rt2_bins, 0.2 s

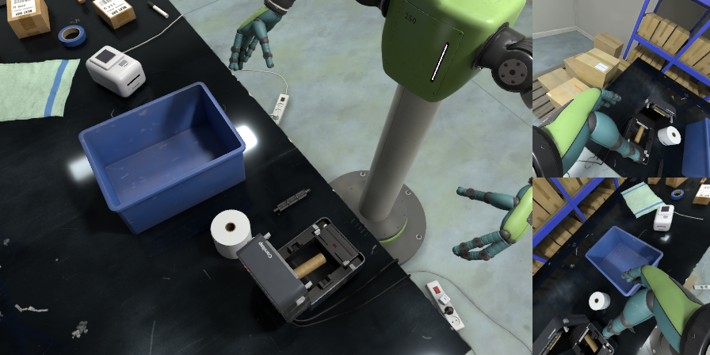R 499 -228 481, 56 52 -64, 30 -85 -43, 96, tips 15 -12 123, 21 106 124, 4 106 125, -13 107 122, -28 104 102. L 483 361 474, 35 -71 -62, -79 -58 22, 96, tips 15 12 123, 21 -106 124, 4 -106 125, -13 -107 122, -28 -104 102. Camera 985 386 1225, -34 -40 -85, -74 68 -3

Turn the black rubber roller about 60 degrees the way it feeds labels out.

0 128 128 128 128 128 128 0 128 128 128 128 128 128 128 128 128 128 128 128 128 128 128 128 128 128 128 128 128 0 128 128 128 128 128 128 128 128 128 128 129 128 128 128 128
